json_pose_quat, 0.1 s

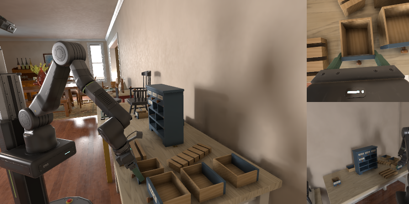R 657 2 813, 33 28 -90, 64 -77 -1, 90. Base. Camera 975 -555 1252, -38 90 -21, 93 38 -4
{"arm": {"position": [0.657, 0.002, 0.813], "rotation": [0.079, -0.916, -0.332, -0.209], "gripper": 0.090}, "base": [0.000, 0.000, 0.000]}

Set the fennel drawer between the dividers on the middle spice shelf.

{"arm": {"rotation": [0.079, -0.917, -0.332, -0.208], "gripper": 0.078}}
